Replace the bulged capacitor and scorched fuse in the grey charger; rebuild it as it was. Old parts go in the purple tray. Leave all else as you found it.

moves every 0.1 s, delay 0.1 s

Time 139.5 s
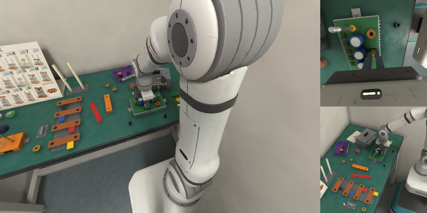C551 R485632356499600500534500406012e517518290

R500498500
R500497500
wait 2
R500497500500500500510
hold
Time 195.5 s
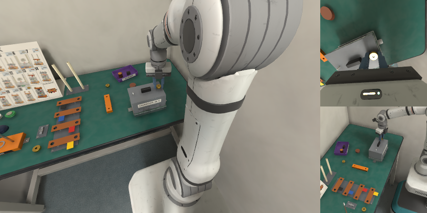C551 R500614372500600500600500500025e521518289

R500502500500560500500
R500502500500561501500
R500502500500561501500
R500502500500561501500
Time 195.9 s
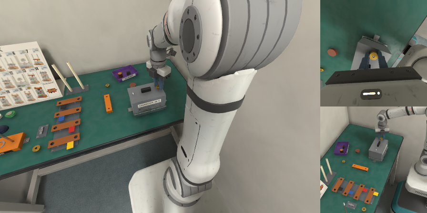C551 R500614372500600500564500423025e521518290

R500502500500561501500
R500502500500561500500
R500502500500561500500
R500502500501562500500
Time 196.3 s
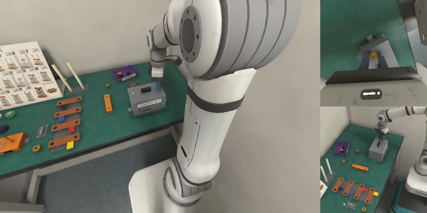C551 R500614372500600500481500402025e521518290

R500502500501562500500
R500502500501561501500
R500502501500561501500
R500502501500561500500
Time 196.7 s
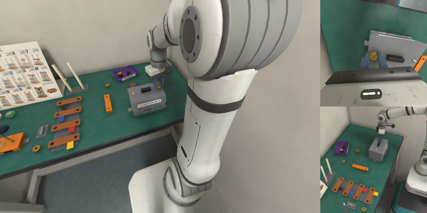C551 R500614372500600500411500454025e521518289

R500502501500561500500
R500502501500561501500
R500502501500562501500
R500502501501562501500
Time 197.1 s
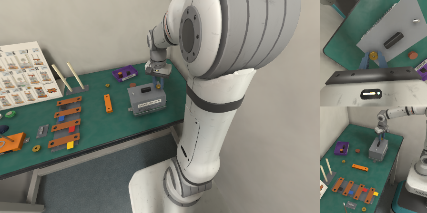C551 R500614372500600500409500541025e521518290

R500502501501561500500
R500501501500561500500
R500501500501561501500
R500501500501562501500
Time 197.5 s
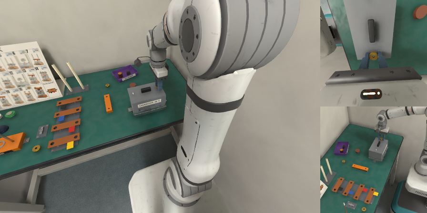C551 R499614372500600500475500597025e521518290

R500501500500562501500
R500501500500561500500
R500501500500561500500
R500501500500553500510
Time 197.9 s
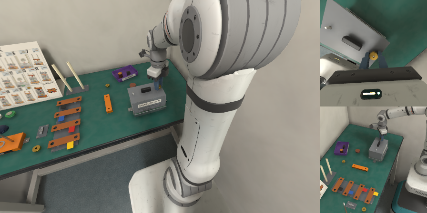C551 R499614372500600500560500580025e521518290

R500501500500511500506
R500501500500466500500
R500501500500444500500
R500500500500440500500
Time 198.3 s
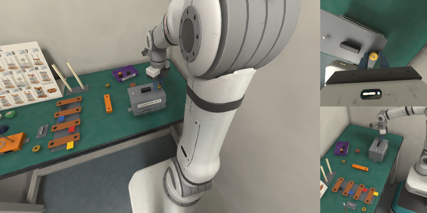C551 R499614372500600500558500582031e521518290

R500499500500440500500
R500499500500439500500
R500500500500439500500
R500500500500440500500
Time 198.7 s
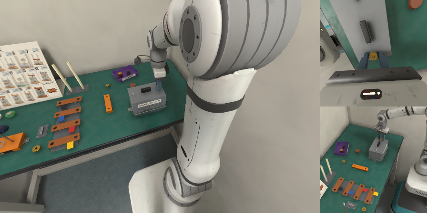C551 R499614372500600500472500596031e521518290

R500500500500440499500
R500499500500439499500
R500499500500439500500
R501500500500440500500
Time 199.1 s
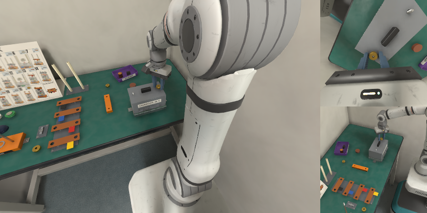C551 R499614372500600500408500538031e521518290

R501500499500440499500
R500500500500439499500
R500500500500439499500
R500500500500440499500
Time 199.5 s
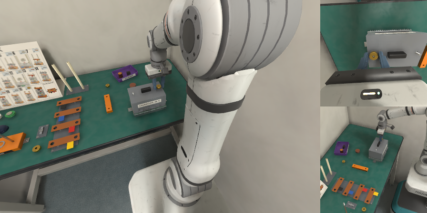C551 R500614372500600500413500452031e521518289

R500499500499440500500
R500499500499439500500
R500500500500439500500
R500500499500440499500
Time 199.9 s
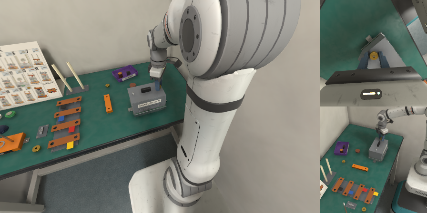C551 R500614372500600500483500401031e521518290

R500500500500440499500
R500500500500439500500
R500500500500439500500
R500499500500440500500
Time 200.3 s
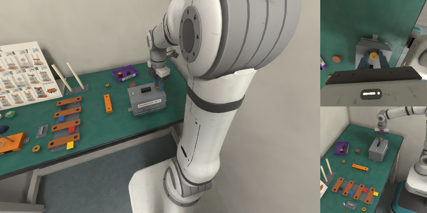C551 R500614372500600500567500425031e521518290

R500500500500440500500
R500500500500443500500
R500500500500464500500
R500499500500487500500
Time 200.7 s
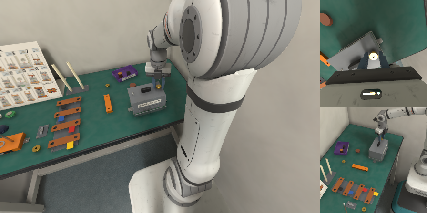C551 R500614372500600500600500499031e521518290

hold
hold
R500500500500525500469
R500500500500550500500
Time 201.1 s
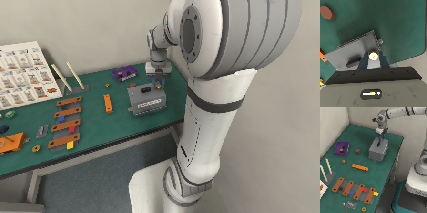C551 R500614372500600500600500500031e521518289

R500500500500560500500
R500500500500560500500
R500500500500560500500
R500500500501561500500
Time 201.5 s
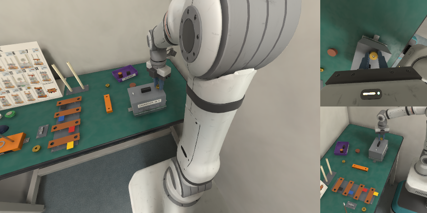C551 R500614372500600500564500423024e521518290

R500500500501561500500
R500500500500561501500
R500500500500561501500
R500500500501561501500
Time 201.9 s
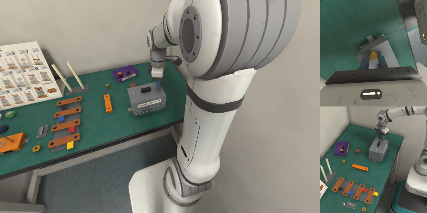C551 R500614372500600500479500402024e521518290

R500500500501560500500
R500500500500560500500
R500500500500560500500
R500500500500561500500
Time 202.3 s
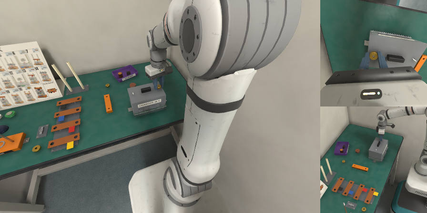C551 R500614372500600500411500455024e521518290

R500500500500561501500
R500500500501561501500
R500500500501560500500
R500500500500560500500
